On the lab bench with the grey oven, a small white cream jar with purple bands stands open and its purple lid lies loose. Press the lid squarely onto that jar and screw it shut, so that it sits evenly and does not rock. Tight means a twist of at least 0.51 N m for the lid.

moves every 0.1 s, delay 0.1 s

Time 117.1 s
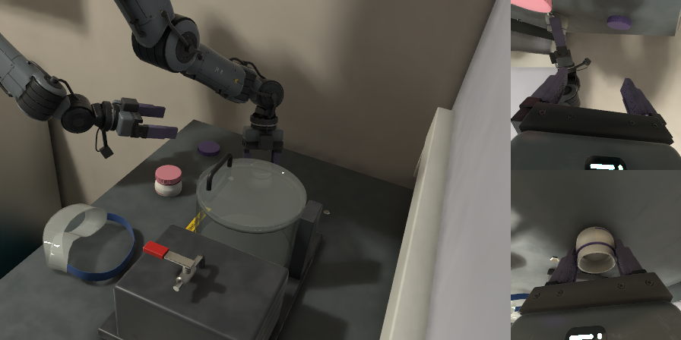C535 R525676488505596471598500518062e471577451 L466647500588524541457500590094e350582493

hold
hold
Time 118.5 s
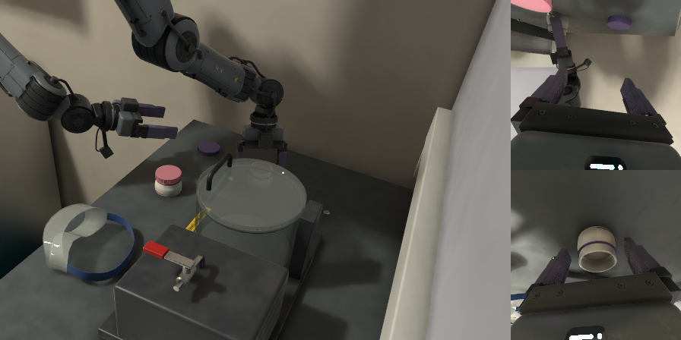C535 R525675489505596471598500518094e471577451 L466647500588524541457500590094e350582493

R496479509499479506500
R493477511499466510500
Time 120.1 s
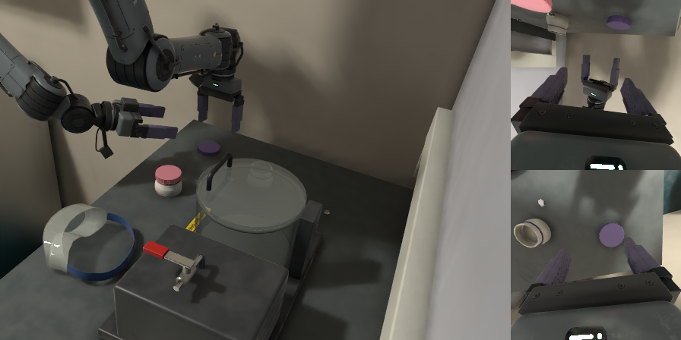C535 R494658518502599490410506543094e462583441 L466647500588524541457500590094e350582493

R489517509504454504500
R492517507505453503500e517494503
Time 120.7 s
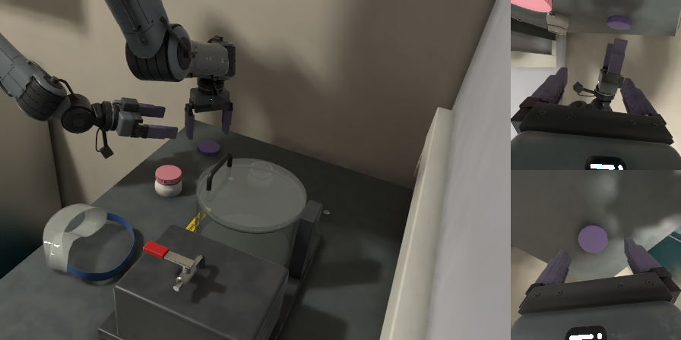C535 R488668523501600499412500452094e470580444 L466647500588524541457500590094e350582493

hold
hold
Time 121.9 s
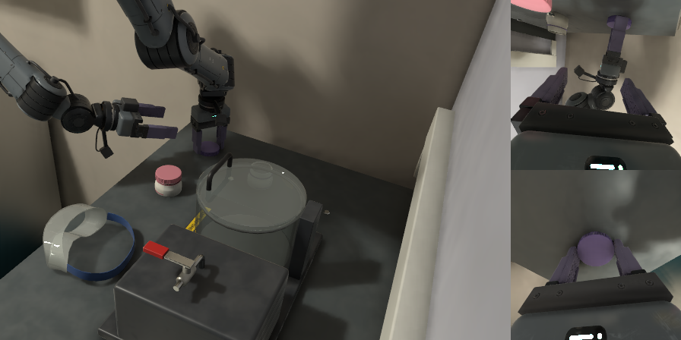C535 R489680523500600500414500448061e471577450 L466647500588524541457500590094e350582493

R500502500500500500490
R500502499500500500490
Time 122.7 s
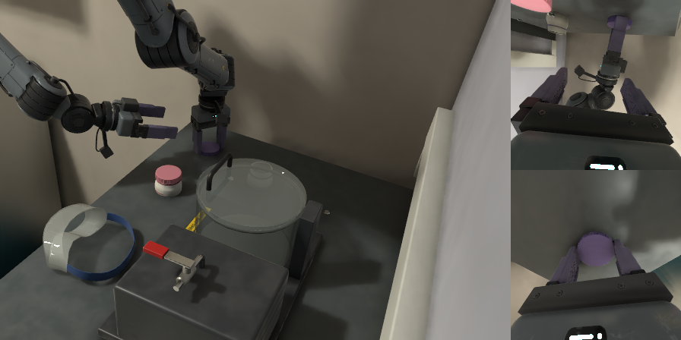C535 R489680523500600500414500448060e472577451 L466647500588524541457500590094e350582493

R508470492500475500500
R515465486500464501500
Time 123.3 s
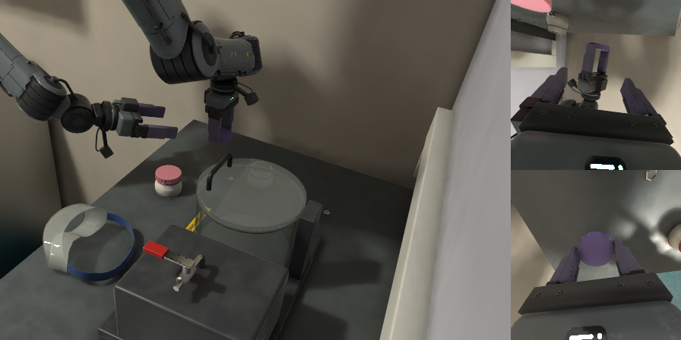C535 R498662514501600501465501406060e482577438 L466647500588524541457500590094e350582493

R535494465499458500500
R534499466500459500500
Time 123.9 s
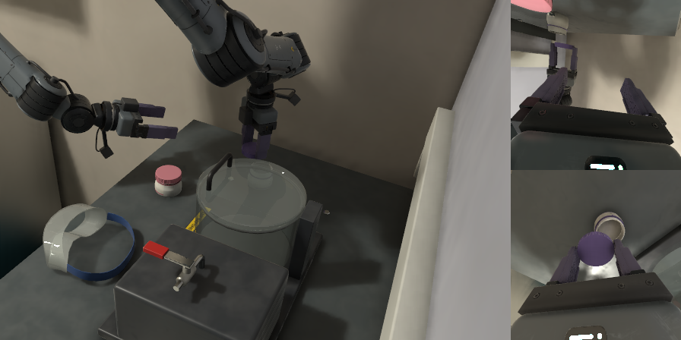C535 R520660494500600500555500417060e500568425 L466647500588524541457500590094e350582493

R509503492500491500500
hold
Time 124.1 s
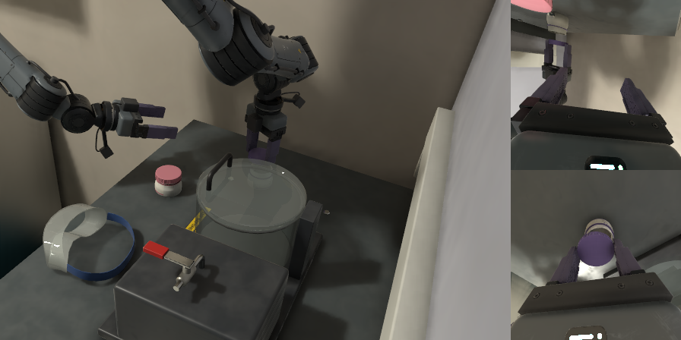C535 R525661490500600500568500427060e503566423 L466647500588524541457500590094e350582493

hold
hold
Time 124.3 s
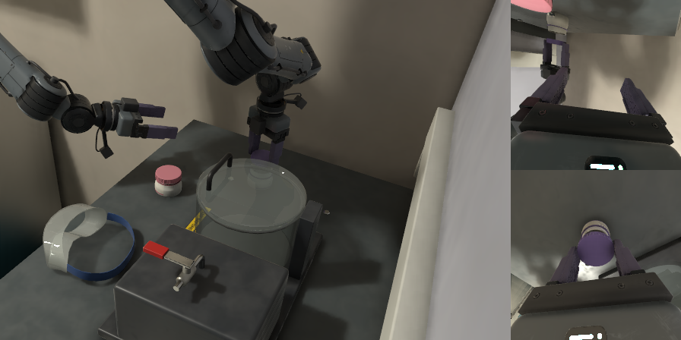C535 R525661490500600500569500427060e503566423 L466647500588524541457500590094e350582493

R500510500
R500518501
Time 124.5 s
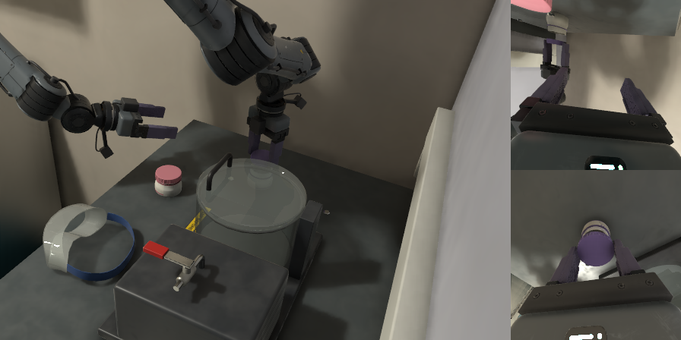C535 R525661490500600500569500427060e503566423 L466647500588524541457500590094e350582493

R500518501
R501514500500502500500
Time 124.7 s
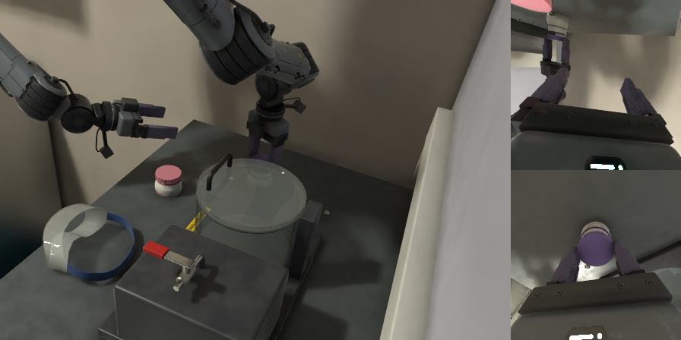C535 R525666490500600500569500427060e501567426 L466647500588524541457500590094e350582493

R500510500500512500500
R500506500500524500500
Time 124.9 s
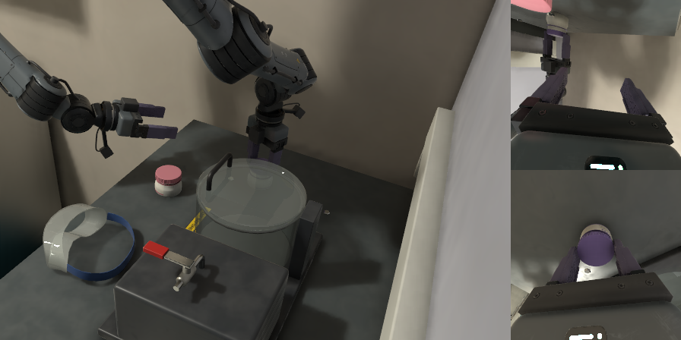C535 R525669490500600500566500425060e501567427 L466647500588524541457500590094e350582493

R499506498500537500500e487512497
R498506498500548500500
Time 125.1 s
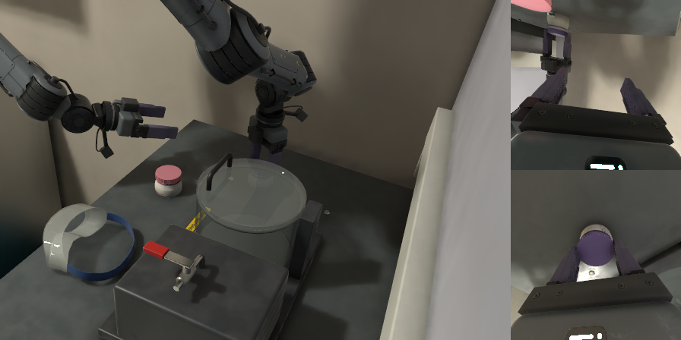C535 R525669490500600500554500416060e500568427 L466647500588524541457500590094e350582493

R497506498500554500500
R498506498500555500500
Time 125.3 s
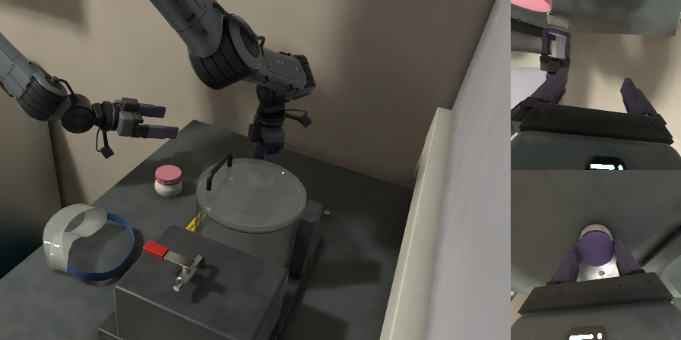C535 R526669490500600500522501403060e497571425 L466647500588524541457500590094e350582493

R498506498499555500500
R497506498500554500500
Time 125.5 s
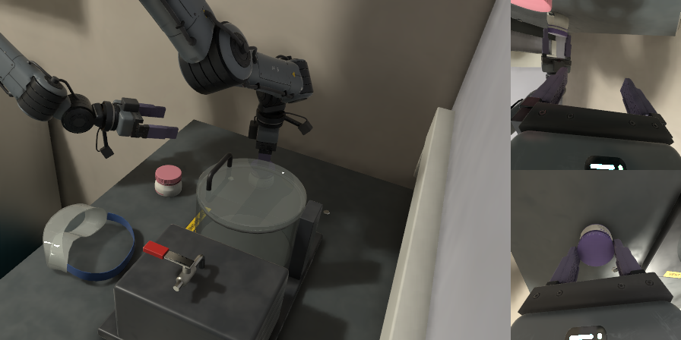C535 R526669490500600501481501402060e493574425 L466647500588524541457500590094e350582493

R497507498500555500500
R498507497500555500500e474514501
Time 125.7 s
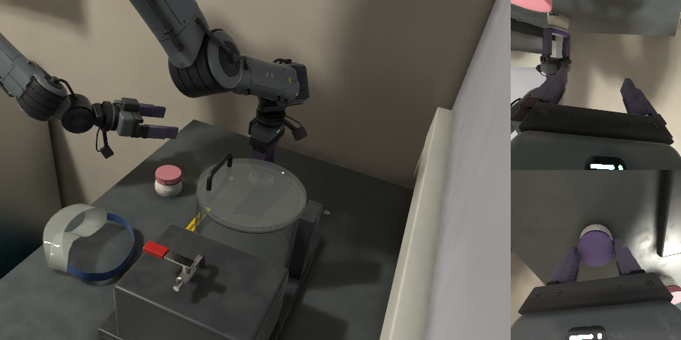C535 R526669490500600501436501423060e487578425 L466647500588524541457500590094e350582493

R497507498500555500500e473514501
R496507497500555500500e475512502
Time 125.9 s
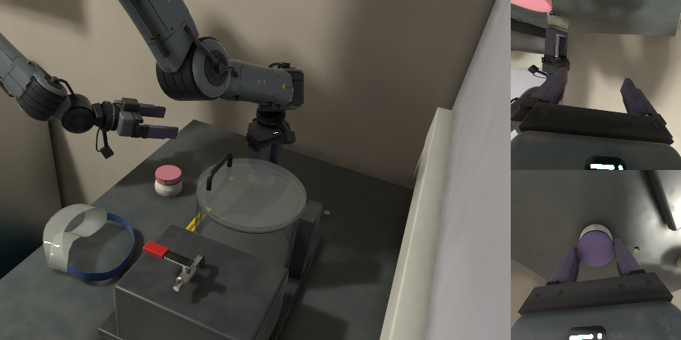C535 R526669490500600500415501447060e484579425 L466647500588524541457500590094e350582493

R496507497500555501500e476511503
R496507497500555501500
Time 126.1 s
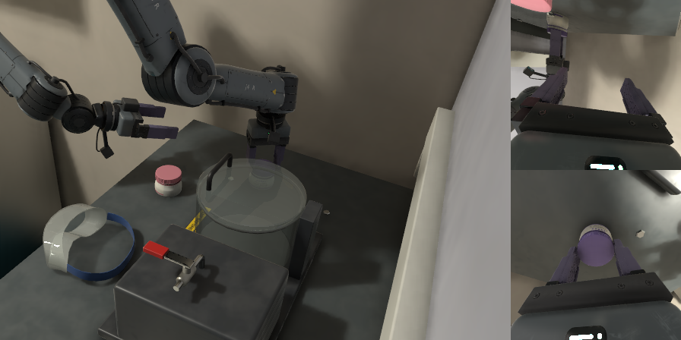C535 R526669490501600500401501485060e478582425 L466647500588524541457500590094e350582493

R496507498500554500500
R496507498500554500500
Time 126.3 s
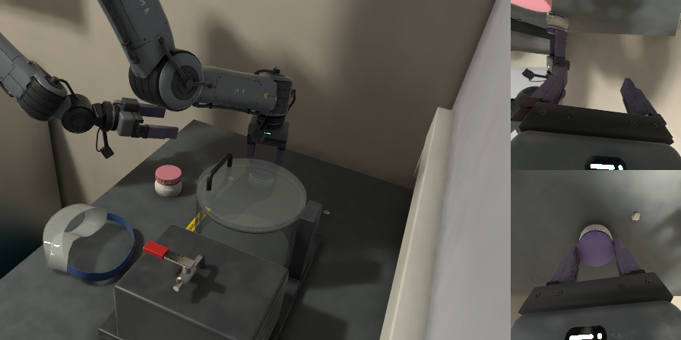C535 R526669490500600500403500526060e473584426 L466647500588524541457500590094e350582493

R496507498500555501500
R496507498500555501500
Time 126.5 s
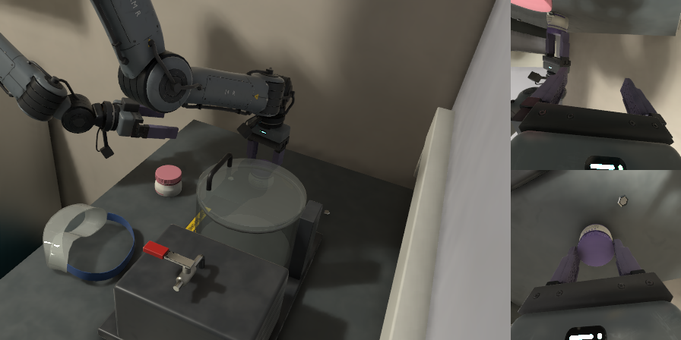C535 R526669490501600500421501562060e469585427 L466647500588524541457500590094e350582493

R496507498500554500500
R496507498500553500500
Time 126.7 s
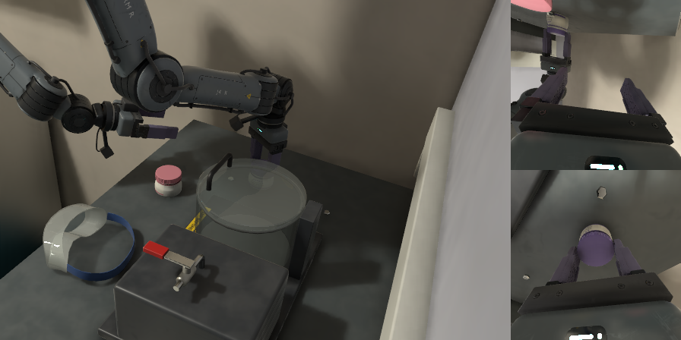C535 R526669490501600500462500593060e464586430 L466647500588524541457500590094e350582493

R496507498500544501500
R496507498500531501500
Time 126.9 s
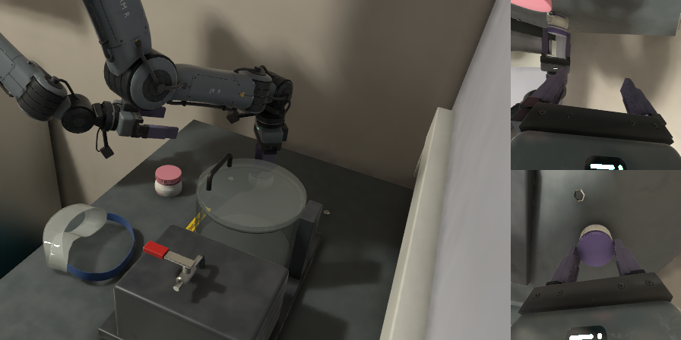C535 R526669490501600500491500600060e463586431 L466647500588524541457500590094e350582493

R496507498500517500500
hold
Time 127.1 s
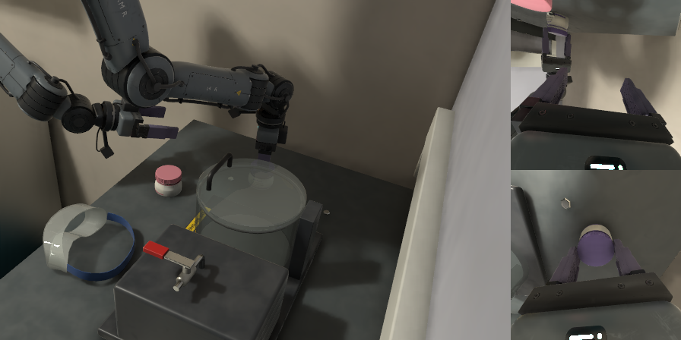C535 R526669490500600500518500598060e461586433 L466647500588524541457500590094e350582493

hold
R496491500500499501500
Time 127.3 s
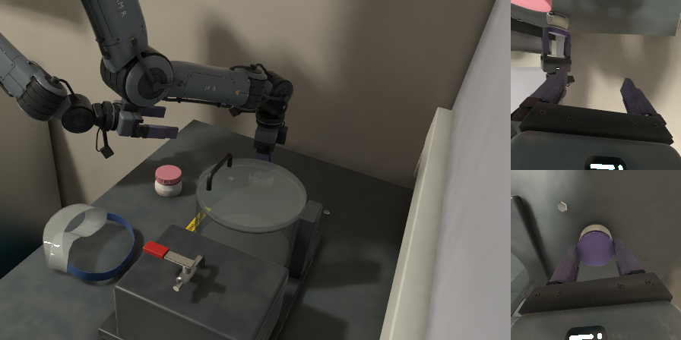C535 R526669490501600500520500598060e461586433 L466647500588524541457500590094e350582493

R493475503500498501500
R486461509501497500500
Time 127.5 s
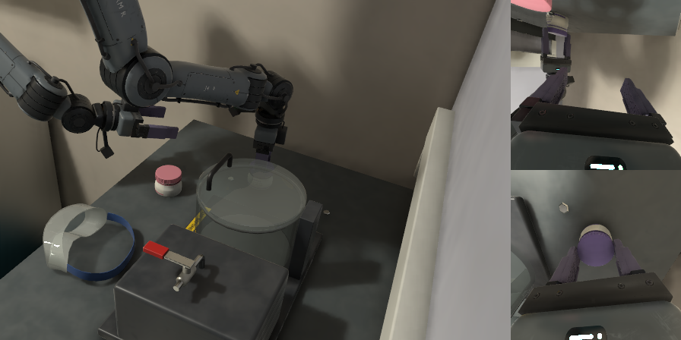C535 R524666490500600500519501598060e459587432 L466648500588524541457500590094e350582493

R475459513500496500500
R463465516500495500500
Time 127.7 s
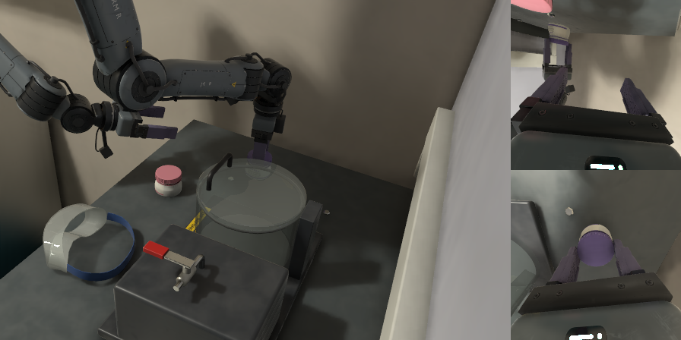C535 R522659492500600500517500599060e458587430 L466647500588524541457500590094e350582493

R458470518500495500500
R454475520500495500500
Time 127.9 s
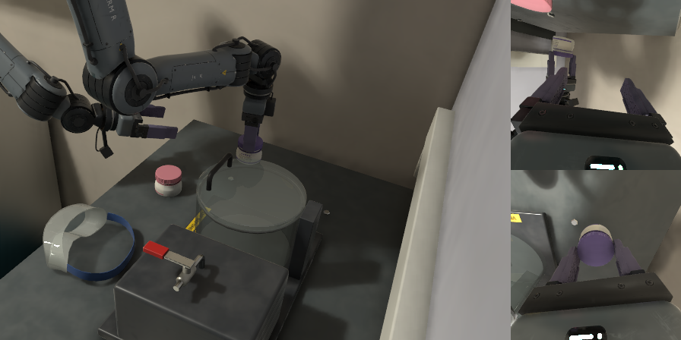C535 R512650496500600500512500599060e453589426 L466647500588524541457500590094e350582493

R453479521500495500500 L502500501
R455484520500495501500 L513500506
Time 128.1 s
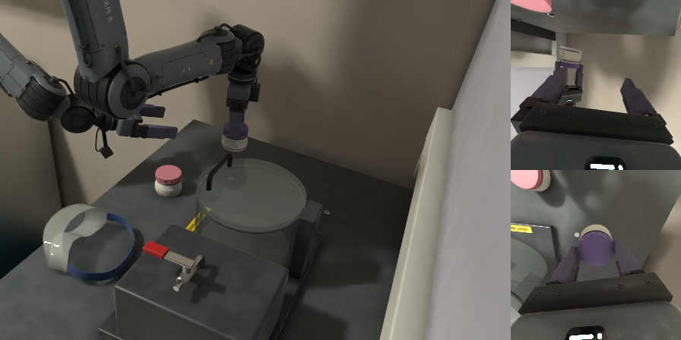C535 R504646499501600500510500600060e453589425 L466647500588524541457500590094e350582493

R460487519500495501500 L526500511
R469490516500496500500 L536500516
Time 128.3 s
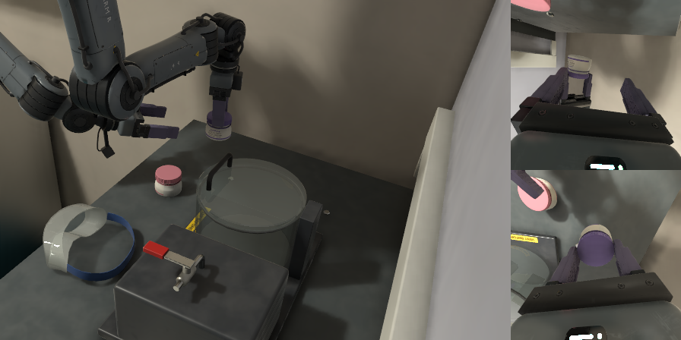C535 R493642503500600500506500600060e451589423 L468647501588524541457500590094e351582493

R477493511 L537500517500500500487
R488496505500499500500 L532500514
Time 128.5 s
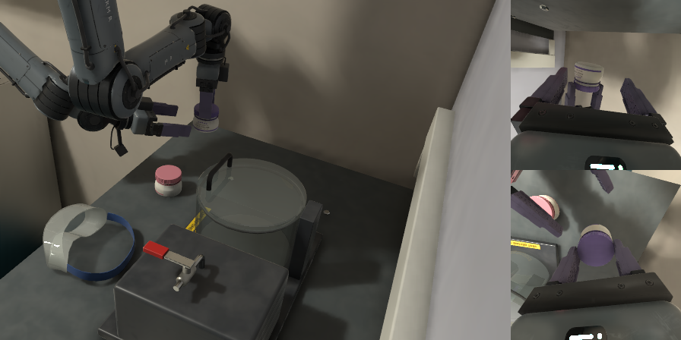C535 R486640506500600500503500600060e451589423 L475647504588524542457500590094e357584494

L523500509500500500460
R500500500 L512500505500500500460
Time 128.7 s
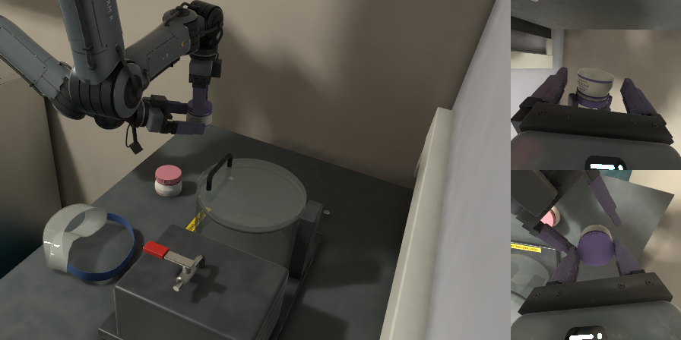C535 R483639508501600500502500600060e451589423 L483647508588523542457500590094e362586495

L505500503500500501460
L501500501500500501460
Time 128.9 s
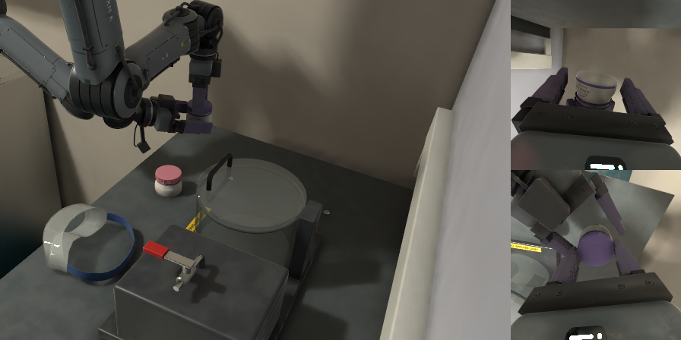C535 R483639508500600500502500600060e451589423 L486647509588523542457500590085e365586496

L500500500500500500460
L500500499500500500490
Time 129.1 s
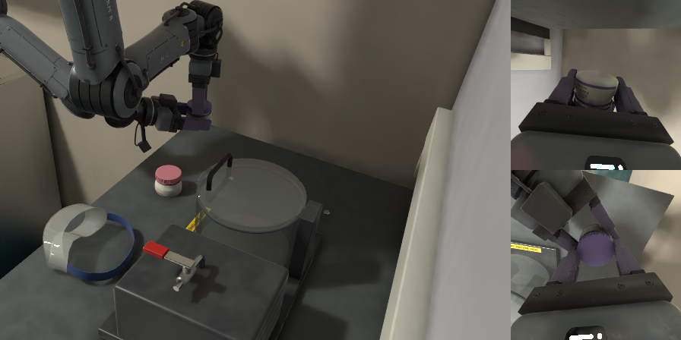C535 R483639508500600500502500600060e451589424 L486647509588524542457500590063e365586496

L500500500500500500490
L500500500500500500490
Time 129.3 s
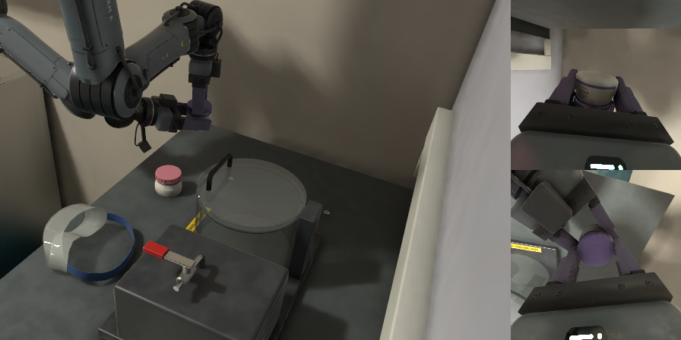C535 R483639508500600500502500600060e451589424 L486647509588524542457500590063e365586496

hold
hold
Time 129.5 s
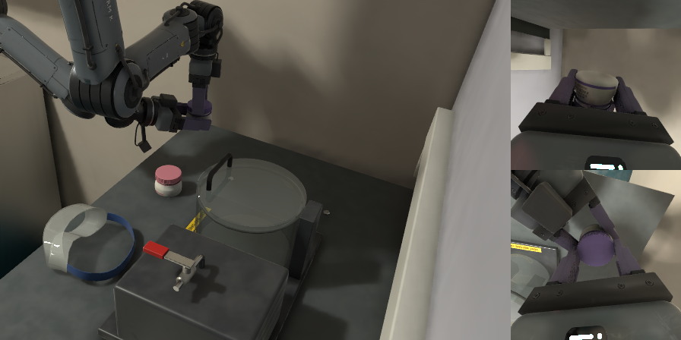C535 R483639508500600500502500600060e451589424 L486647509588524542457500590062e365586496

hold
hold
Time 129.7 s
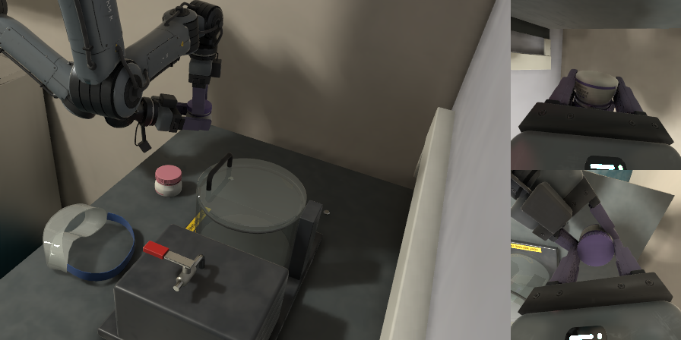C535 R483639508500600500502500600060e451589424 L486647509588524542457500590062e365586496

hold
R500499500500517500500
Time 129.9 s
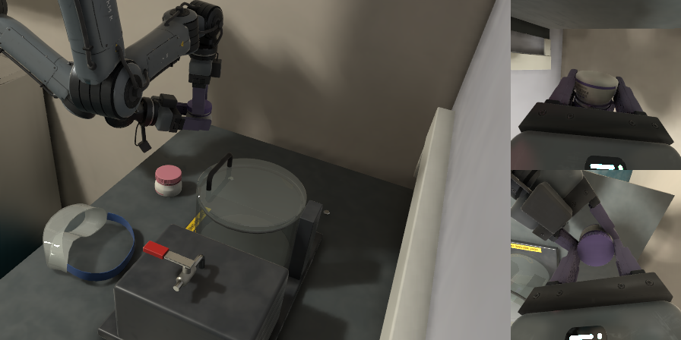C535 R483639508500600500502500600060e451589424 L486647509588524542457500590062e365586496

R500499500500534500500
R500500501501538500500
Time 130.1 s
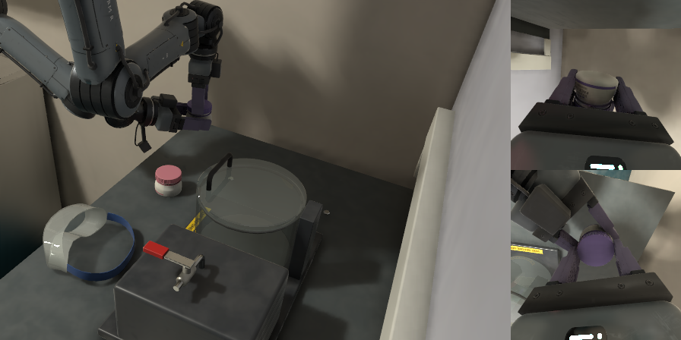C535 R483639508500600500512500599060e452589424 L486647509588524542457500590062e365586496

R500500501501536500500
R500499501500534500500
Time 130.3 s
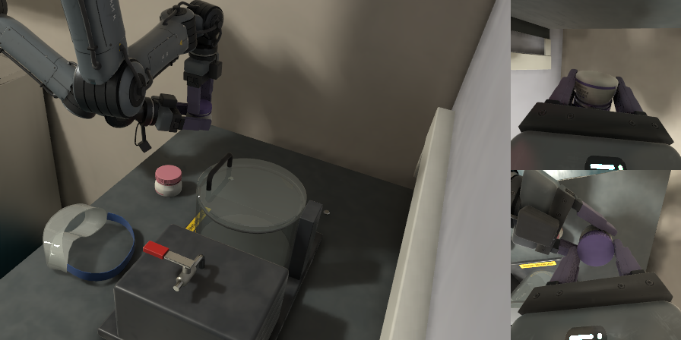C535 R483639508500600500540500592060e453589424 L486647509588524542457500590062e365586496

R501499501500531500500
R500499501501525500500
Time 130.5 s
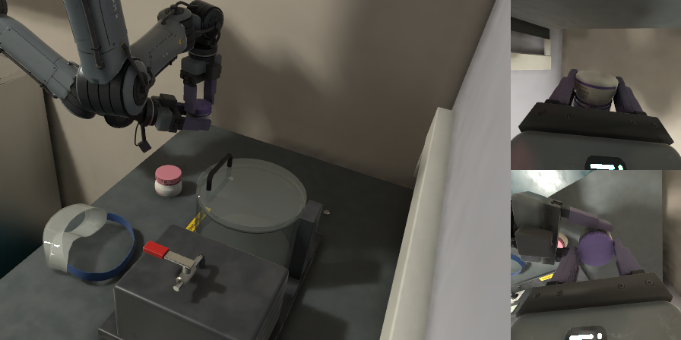C535 R483639508500600500563500578060e454589425 L486647509588524542457500590062e365586496

R500500501501519500500
R500500501500511500500
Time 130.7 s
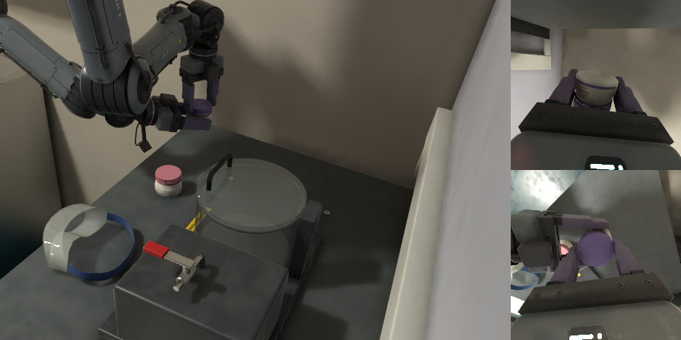C535 R483639508500600500577500564060e455588425 L486647510588524542457500590062e365586496

hold
hold
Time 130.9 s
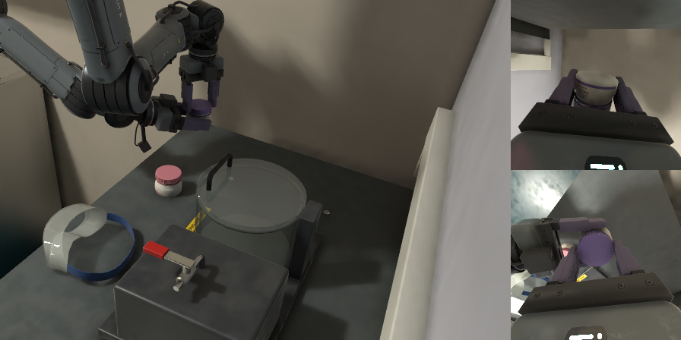C535 R483639508500600500583500556060e455588425 L486647510588524542457500590062e365586496

hold
R500499501501519500500
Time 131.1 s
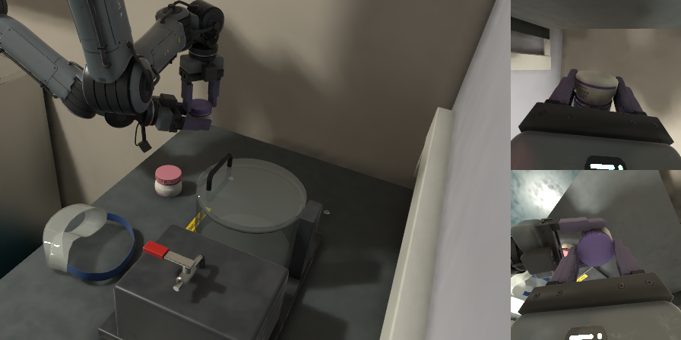C535 R483639508500600499583500556060e455588426 L486647510588524542457500590062e365586496

R500499501501537500500
R501499501500537500500
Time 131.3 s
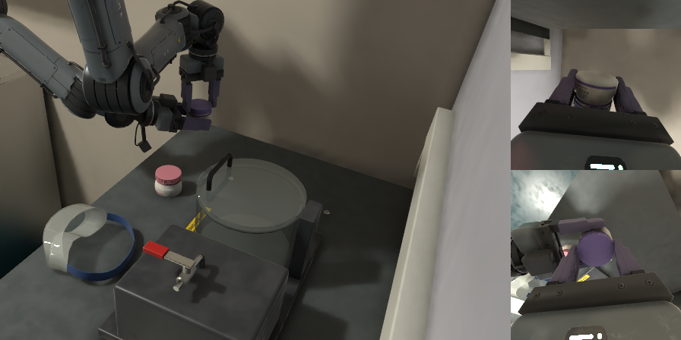C535 R483639508500600500589500546060e456588426 L486647510588524542457500590062e365586496

R501500501500529500500
R500499501501517500500
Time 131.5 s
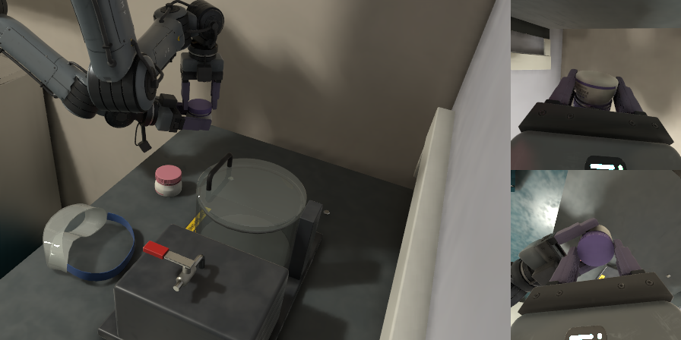C535 R483639508500600500598500519060e457588427 L486647510588524542457500590062e365586496

R500499501
R500499501500501500500
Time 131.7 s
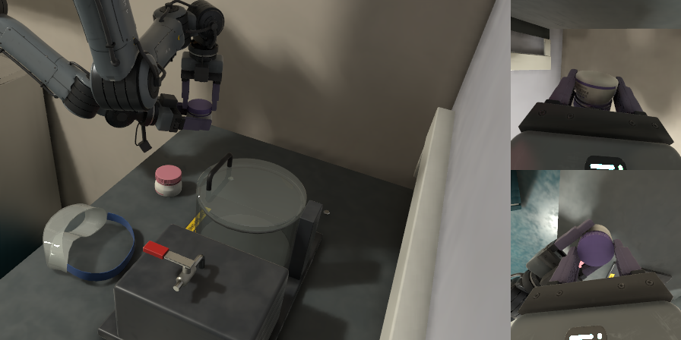C535 R483639508500600500600500504060e458588427 L486647510588524542457500590062e365586496

hold
hold
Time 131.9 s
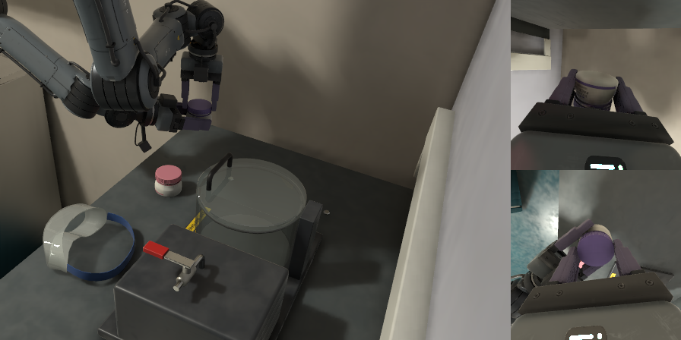C535 R483639508500600500600500503060e458588428 L486647510588524542457500590062e365586496

R500500501501518500500
R500500501501536500500
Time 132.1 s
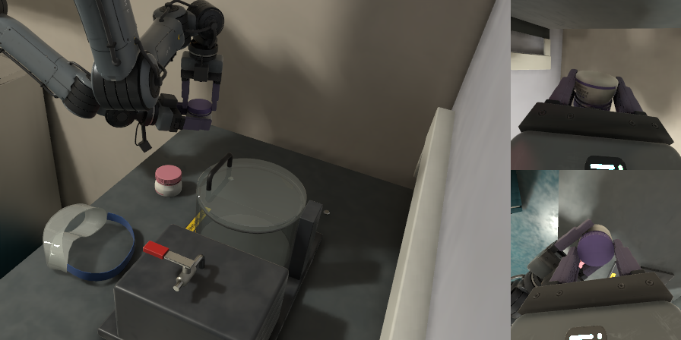C535 R483639508500600500600500503060e458588428 L486647510588524542457500590062e365586496

R501499501500537499500
R501499501500530499500
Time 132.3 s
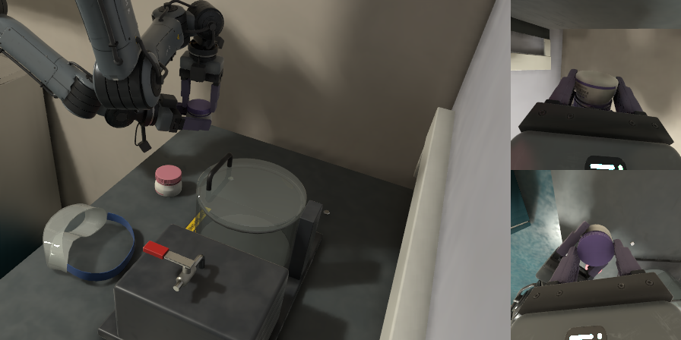C535 R483640508499600500597501476060e459587429 L486647510588524542457500590062e365586496

R501500501500517500500
R500500501500506500500 L499500499500500500500
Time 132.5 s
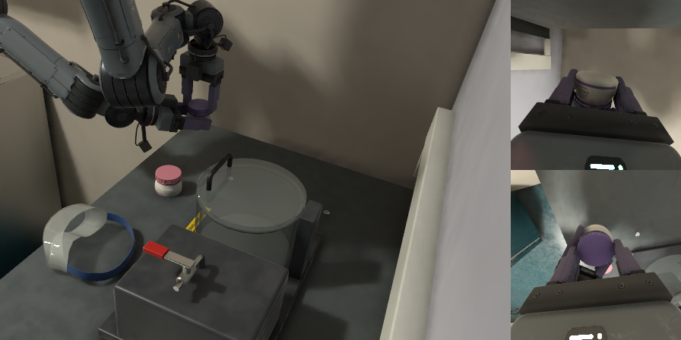C535 R483639508500600500589500455060e461587430 L486647510588524542457500590062e365586496

hold
R501499501
